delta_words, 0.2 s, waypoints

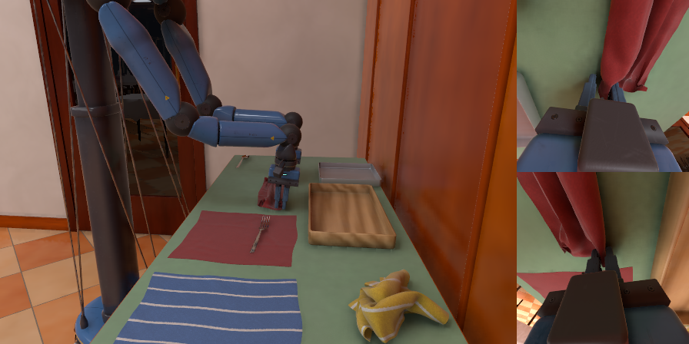R 68 448 1122, -10 99 2, 99 11 -13, 13. L 101 448 1379, -10 99 1, -99 -10 13, 26. Base. Camera 468, 0 29 96, 100 1 0

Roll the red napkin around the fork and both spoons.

R left 1 up 27 near 1 tipaway 0 open 13 L up 27 away 1 tipaway 0 B500500500
